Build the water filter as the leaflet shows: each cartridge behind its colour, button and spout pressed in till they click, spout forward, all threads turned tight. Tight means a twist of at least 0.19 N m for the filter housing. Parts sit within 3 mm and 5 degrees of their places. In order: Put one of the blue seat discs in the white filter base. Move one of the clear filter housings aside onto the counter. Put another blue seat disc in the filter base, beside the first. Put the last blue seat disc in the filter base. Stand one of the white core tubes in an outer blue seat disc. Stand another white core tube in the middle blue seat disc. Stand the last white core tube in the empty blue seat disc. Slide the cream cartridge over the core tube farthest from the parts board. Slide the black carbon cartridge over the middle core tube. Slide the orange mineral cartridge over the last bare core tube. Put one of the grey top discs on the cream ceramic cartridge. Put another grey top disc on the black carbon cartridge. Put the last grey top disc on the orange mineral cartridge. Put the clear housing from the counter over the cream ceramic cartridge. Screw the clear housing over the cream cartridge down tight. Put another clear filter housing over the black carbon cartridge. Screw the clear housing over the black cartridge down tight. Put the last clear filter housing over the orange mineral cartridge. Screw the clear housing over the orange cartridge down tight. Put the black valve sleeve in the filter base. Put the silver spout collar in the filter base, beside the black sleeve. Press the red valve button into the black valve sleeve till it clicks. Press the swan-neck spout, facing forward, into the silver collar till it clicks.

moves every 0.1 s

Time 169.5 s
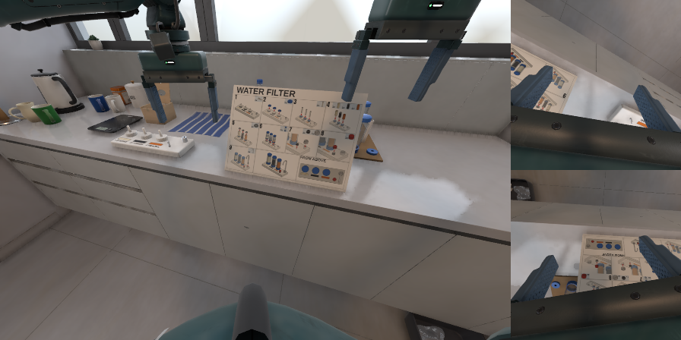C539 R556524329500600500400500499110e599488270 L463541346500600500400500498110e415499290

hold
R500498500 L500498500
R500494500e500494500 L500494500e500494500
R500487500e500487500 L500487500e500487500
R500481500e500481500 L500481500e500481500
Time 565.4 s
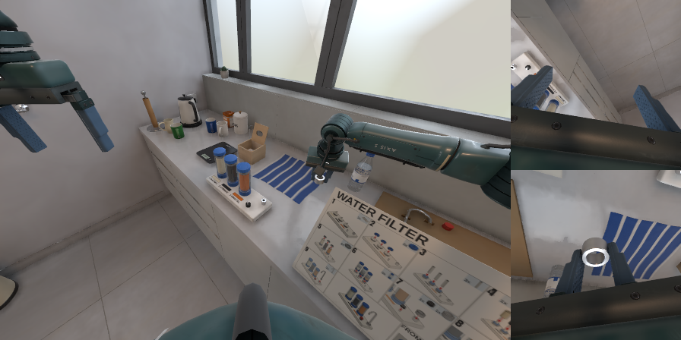C539 R554602364508597524405500531033e606545297 L421542316500600500400500498110e378512260

R452523510501494501500
R454528510501494501500
R454530510500494500500
R454530510500495500500
R454530510501495500500
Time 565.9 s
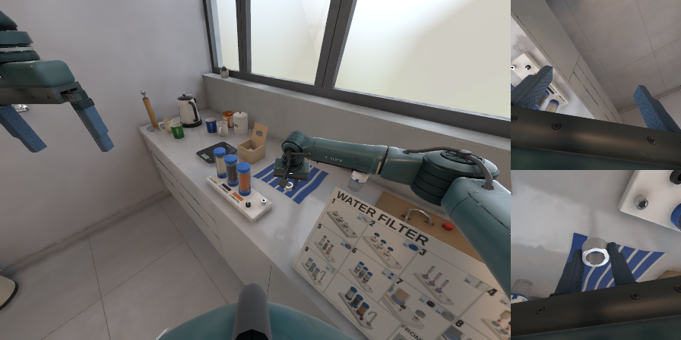C539 R533615369506597525403500523033e586552307 L421542316500600500400500498110e378512260

R455531510501494500500
R457531509501494501500
R464529508501495501500
R472526506500497500500
R483520504500498500500
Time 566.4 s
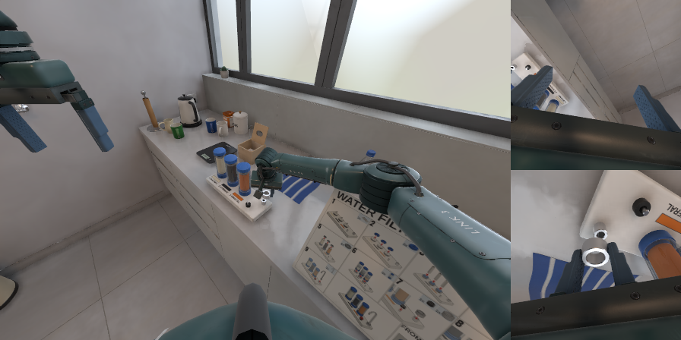C539 R513630373504597525401500515033e566561311 L421542316500600500400500498110e378512260

R491513502
R498507501
hold
hold
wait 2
R500500501
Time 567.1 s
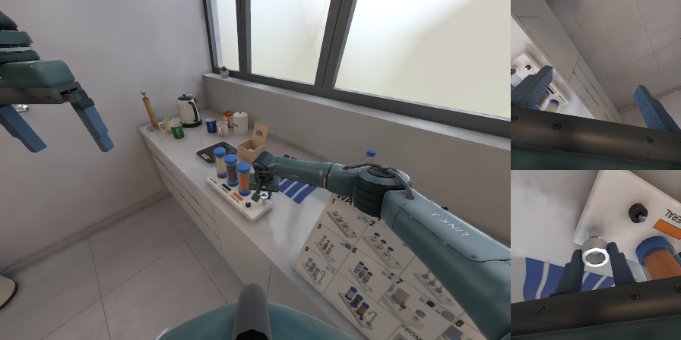C539 R510634374503597526401499514033e563563311 L421542316500600500400500499110e378512260

R500501501
R499503501
R500504501
R500505501
R501506501
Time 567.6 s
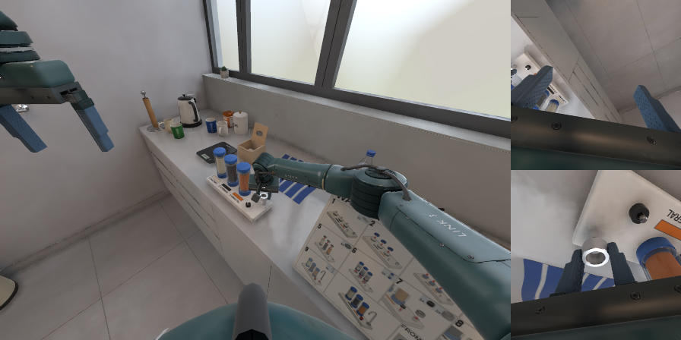C539 R510636375503597526401499514033e561564310 L421542316500600500400500498110e378512260

R500506500
R500505500
R500505500
R500506500
R500506500
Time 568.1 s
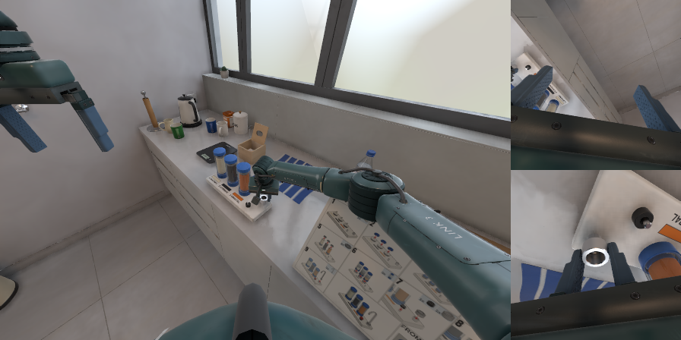C539 R510639375503597526401499514033e561565310 L421542316500600500400500498110e378512260

R500505500
R500505500
R500506500
R500506500
R500505500
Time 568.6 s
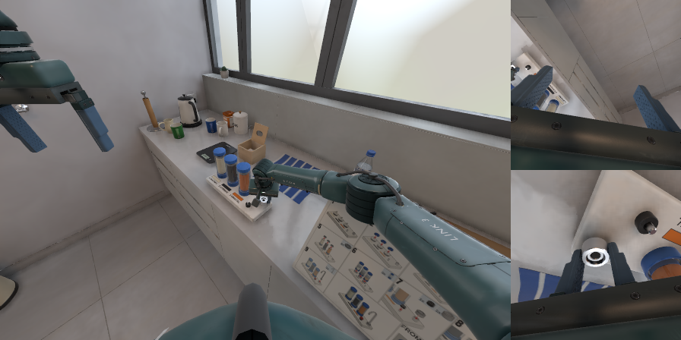C539 R510642375503597526401499514033e559567310 L421542316500600500400500498110e378512260

R500504500
R500504500
hold
R500501500
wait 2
R500501500499500500514
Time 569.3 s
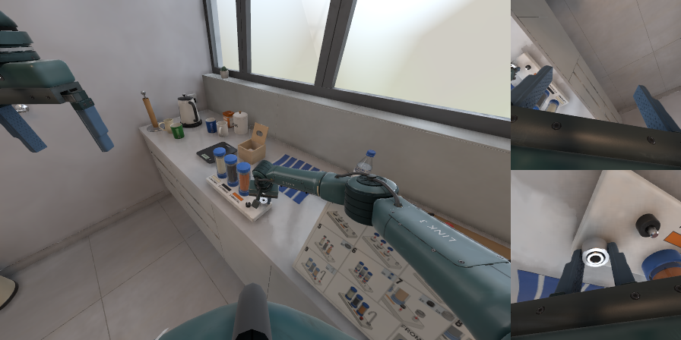C539 R510643375503597526401499514033e559567309 L421542316500600500400500499110e378512260

hold
hold
hold
R501497500
R502492500
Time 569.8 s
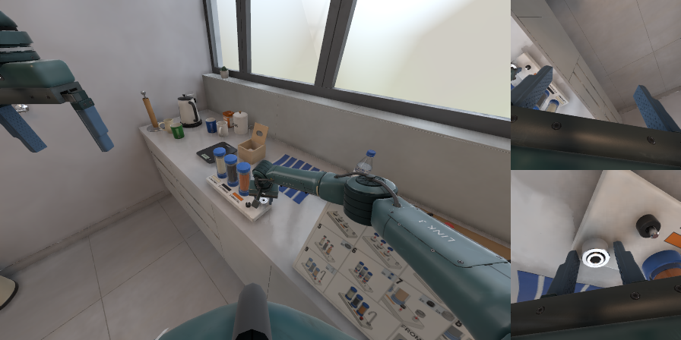C539 R510643375503597525401500514047e559567309 L421542316500600500400500498110e378512260

R507482499501501500500
R513473498501502500500
R524466497501503500500
R533463495501504500500
R541463494501505500500
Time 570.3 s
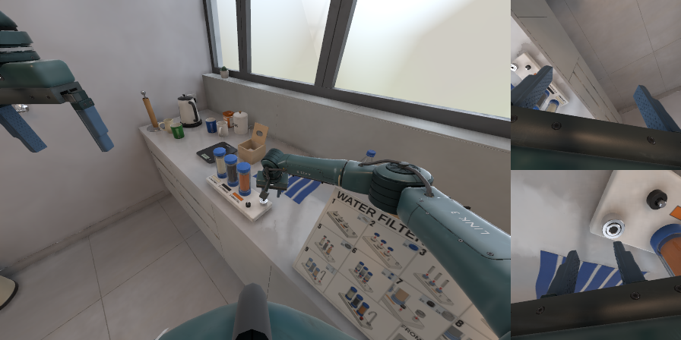C539 R520629373504596527402499518047e573559310 L421542316500600500400500499110e378512260

R544464493501505499500
R546465493501505499500
R547466493501505499500
R547466493501506500500
R547465493502506499500
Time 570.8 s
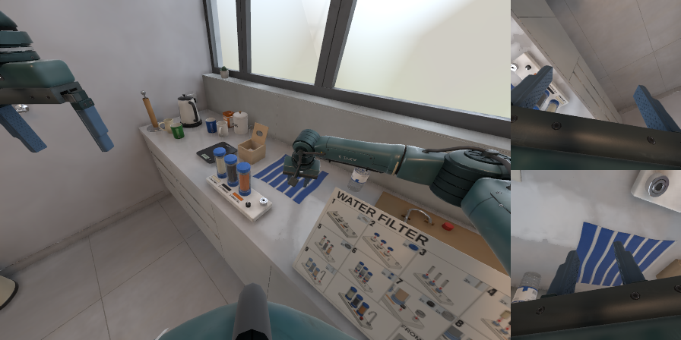C539 R543611369508595529404499527047e595549304 L421542316500600500400500498110e378512260

R547466493502506499500
R548468492501506499500
R550471492501506499500
R551474492502506499500
R552477492502506499500
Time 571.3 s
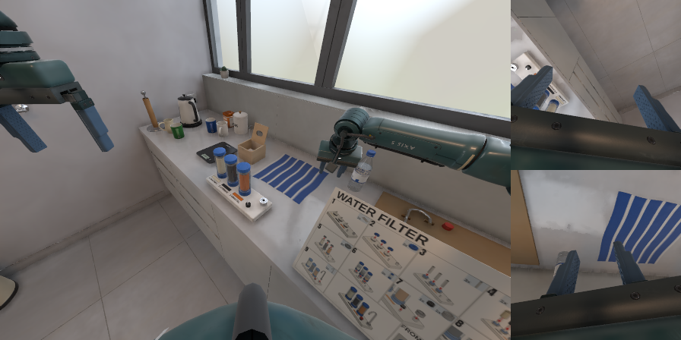C539 R569595365512594532407500537047e612542292 L421542316500600500400500498110e378512260

R553478492502506499500
R554478492501506499500
R553478491501507499500
R553479491502507499500
R554479491502507498500
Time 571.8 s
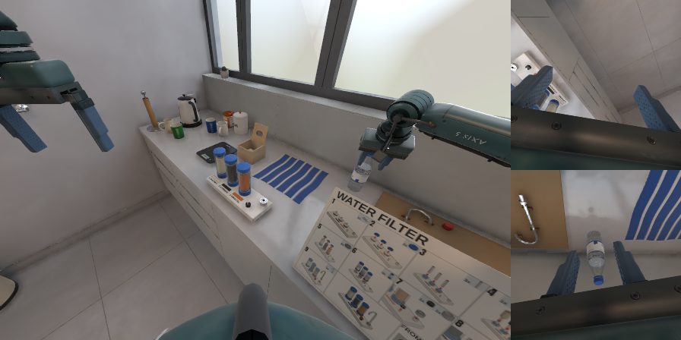C539 R596583361517593533412499547047e624540277 L421542316500600500400500498110e378512260

R551480492502506498500
R546481493501505499500
R536486494501504499500
R524491496501503499500
R513495498
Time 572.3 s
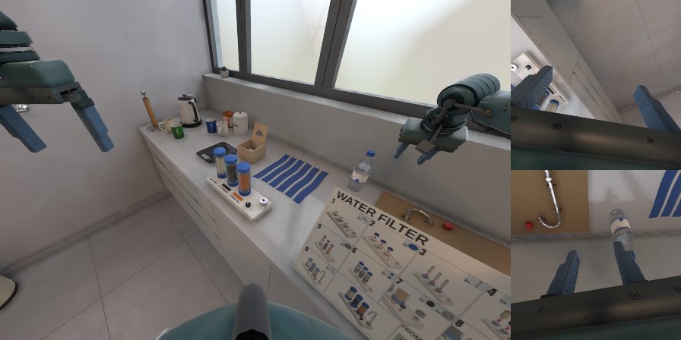C539 R617575357522592534416500554047e628539269 L421542316500600500400500498110e378512260

hold
hold
hold
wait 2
R499500501
hold
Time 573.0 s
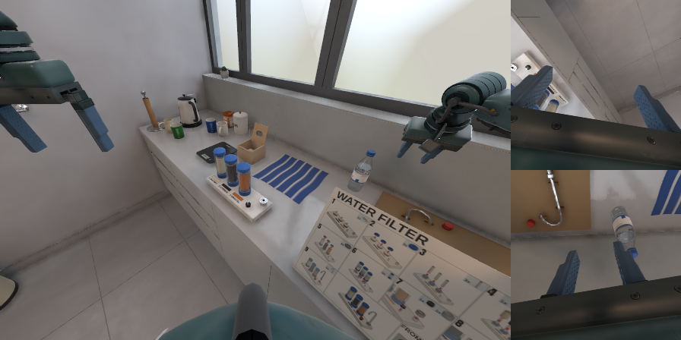C539 R618574357522592534416500555047e629539268 L421542316500600500400500499110e378512260

hold
hold
R500502500 L500502500
R500508500e500504500 L500508500e500508500
R500517500e500513500 L500516500e500517500
R500524500e500521500 L500524500e500523500
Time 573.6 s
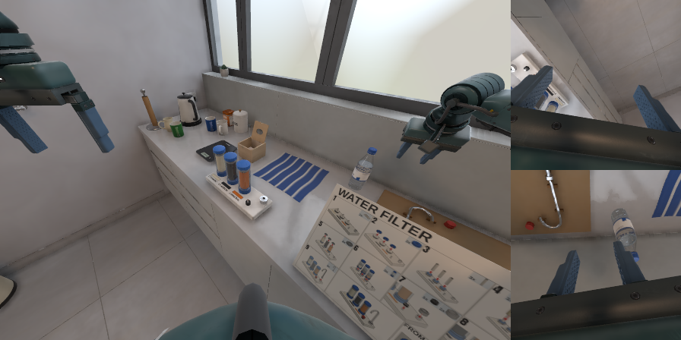C539 R618575357522592534416500555047e629537268 L421543316500600500400500499110e378511260

R500528500e500524500 L500528500e499525500
R500526500e500524500 L500526500e499524500
R500522500e500522500 L500522500e500522500
R500521500e500522500 L500521500e500522500
R500522500e500522500 L500522500e500522500
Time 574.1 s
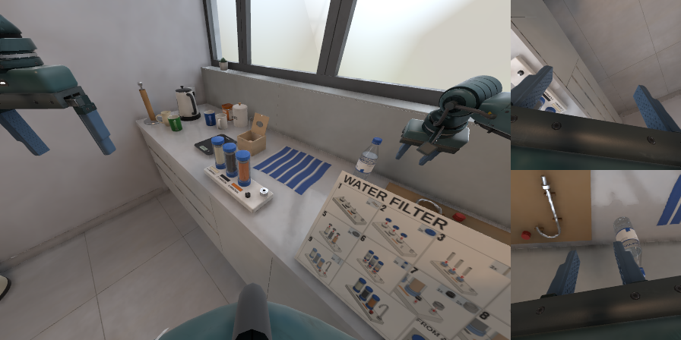C539 R618576357522592534416500555047e629537268 L421544316500600500400500498110e378511260

R500518500e500521501 L500518500e501520500
R500509500e499514501 L500510500e502513500
R500502500
hold
hold
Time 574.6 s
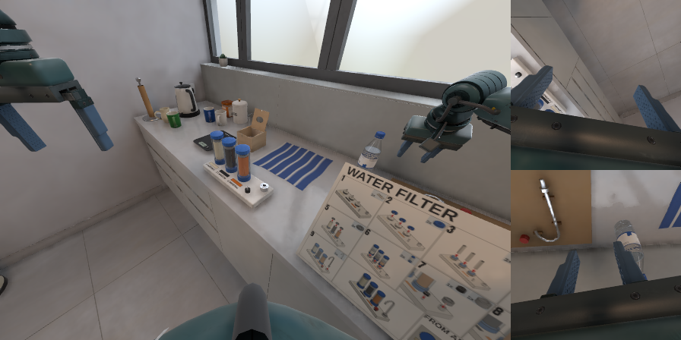C539 R618574357522592534416500555047e629538268 L421542316500600500400500499110e378512260

hold
hold
L500500500 B497498503
B490493508
B480486516
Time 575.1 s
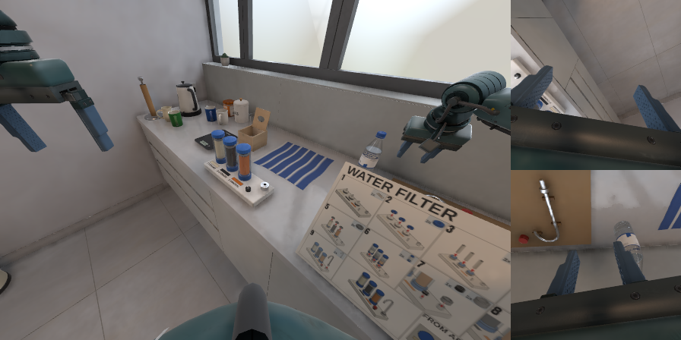C540 R618574357522592534416500555047e628538268 L421542316500600500400500498110e378512261

B470479524
B461473532
B455468537
B450465541
B448463543
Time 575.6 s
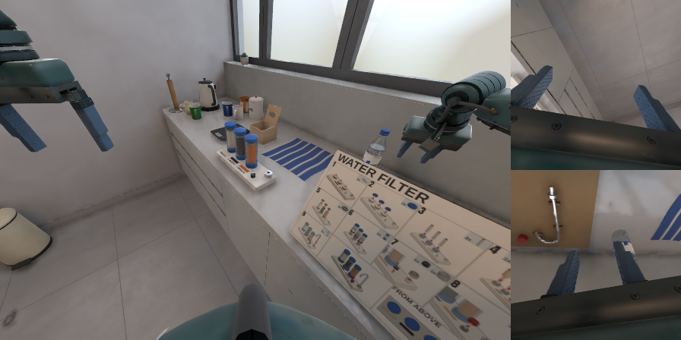C539 R618574357522592534416500555047e627538269 L421542316500600500400500499110e377512265

B447462544
B447462544
B450464541
B455467537
B462472532
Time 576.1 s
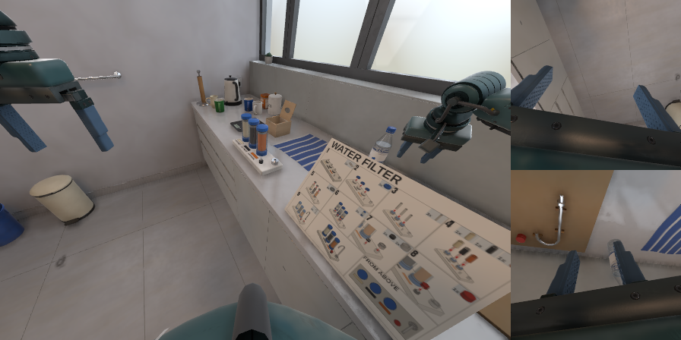C539 R618574357522591534416500555047e627538269 L421542316500600500400500499110e377512264

B469478526
B477485519
B487492511
hold
hold
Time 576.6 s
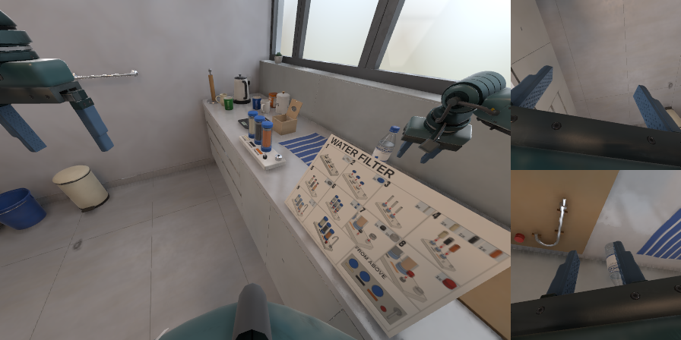C539 R618574357522592534416500555047e629538268 L421542316500600500400500499110e378512260

hold
hold
hold
hold
hold
R505500499500501500500
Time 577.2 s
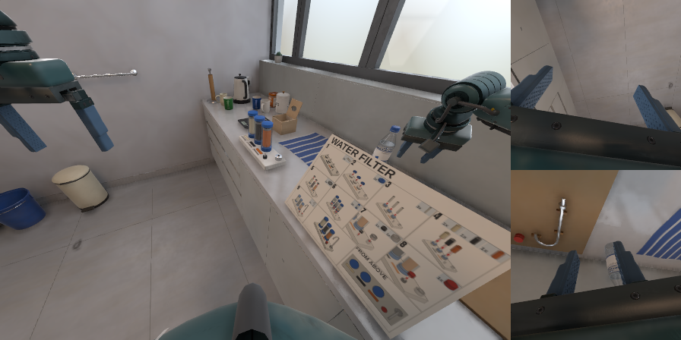C539 R618574357522592534416500555047e629538268 L421542316500600500400500498110e378512260

R513500498
R525504496501503499500
R535509494502504499500
R544516492502505499500
R550521492502506499500
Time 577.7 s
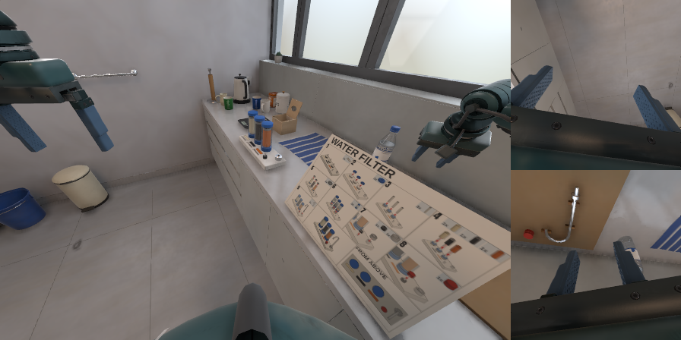C539 R632578355525591534419500559047e631540263 L421542316500600500400500499110e378512260

R552525491501507498500
R552526491501506498500
R551527491502506498500
R551527491502506498500
R551527491502506498500
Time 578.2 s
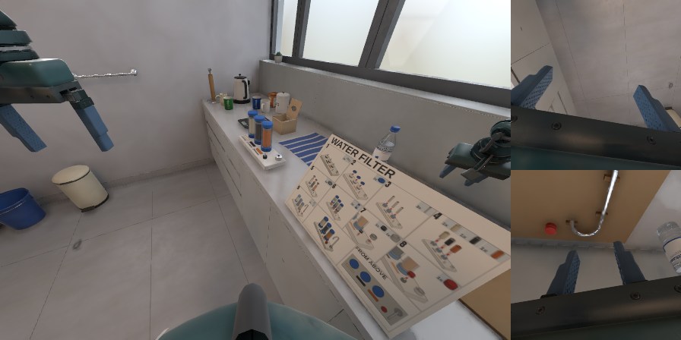C539 R659591351531589533427500568047e633544258 L421542316500600500400500499110e378512260

R552527492502506498500
R551527492502506498500
R549526492502506498500
R542526493502505498500
R533524494501504499500
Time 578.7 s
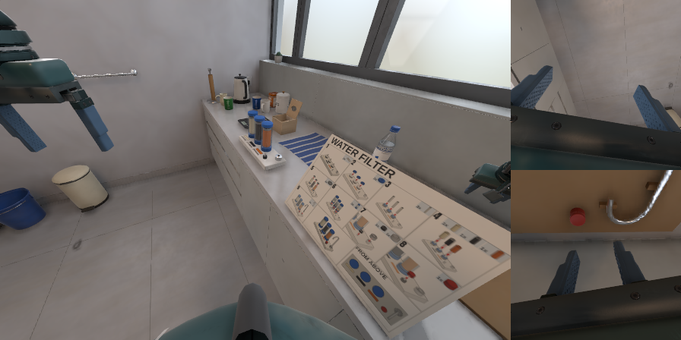C539 R685605346537587532434500575047e632547261 L421542316500600500400500499110e378512260

R521519497501503499500
R511513499
R503506500
R500502500
hold
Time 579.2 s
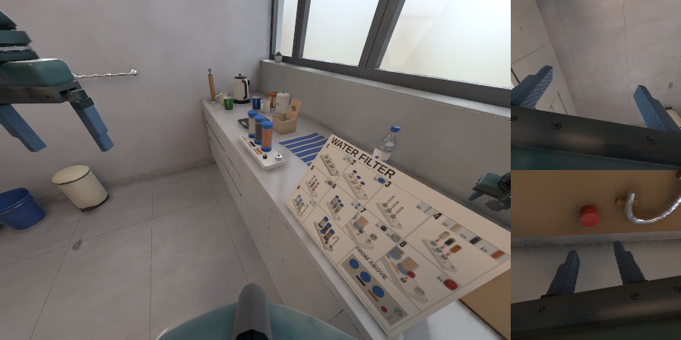C539 R690611345539586532436500577047e630550265 L421542316500600500400500498110e378512260

hold
R500503500
R500506499
R500513499
R501518498
R501523497499500500500e497505507
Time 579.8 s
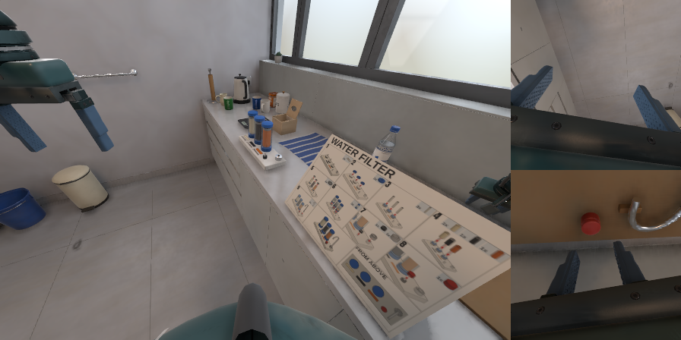C539 R691616345539586532436500577047e630552265 L421542316500600500400500499110e378512260

R501524498
R500520500
R500516499
R500509499
R499505500
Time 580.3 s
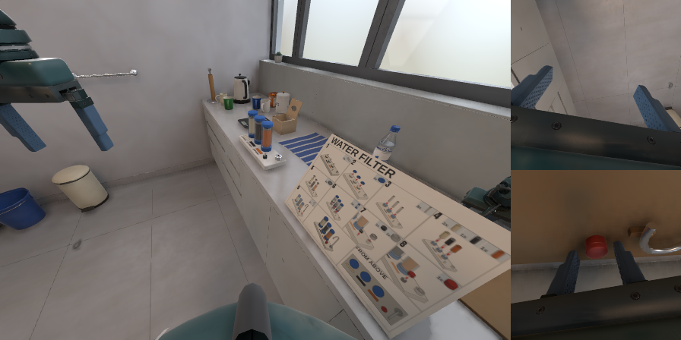C539 R691625344539587531436500577047e628555268 L421542316500600500400500499110e378512260

R500502500
hold
hold
hold
R500500500500500500469
hold
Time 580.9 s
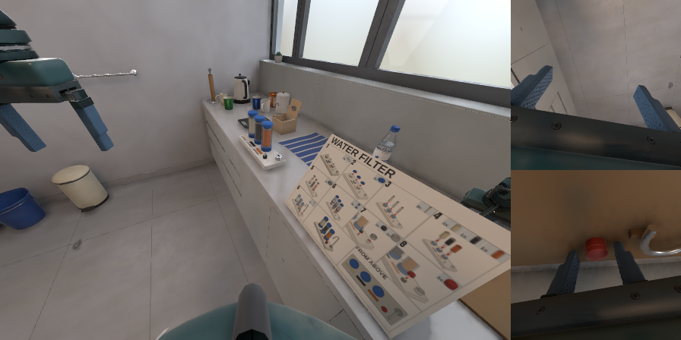C539 R691626344539587531436500577043e628555269 L421542316500600500400500499110e378512260

hold
hold
hold
hold
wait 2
R500498500 L500498500
